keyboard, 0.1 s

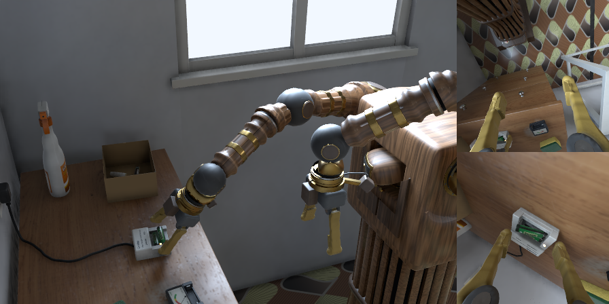R -164 775 936, -57 81 11, 30 33 -89, 75. L 188 668 812, 0 100 0, 33 0 -94, 100. Camera 824, 0 51 86, 100 0 0

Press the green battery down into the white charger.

-
